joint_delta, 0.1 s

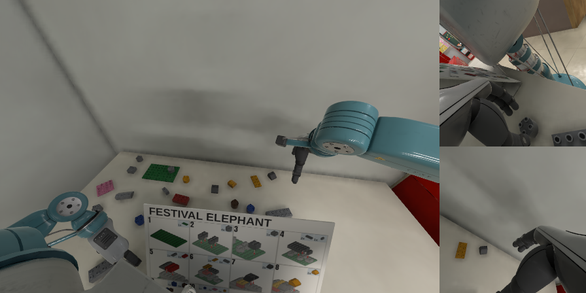R joints 100 26 -87 109 -123 89 -97, 514 -58 259, 0 0 -100, 100 0 0, 96, tips 15 -12 123, 21 106 124, 4 106 125. L joints -52 40 37 134 89 -84 -91, 145 335 53, 1 0 -100, 6 100 0, 43, tips 15 -18 124, 24 -76 125, 6 -76 125. Torso joints 302. Base. Camera 148 33 586, 70 30 -65, 40 -92 0

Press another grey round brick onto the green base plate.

L504497495501493493506501t500500500i500500500m500500500 B500500500
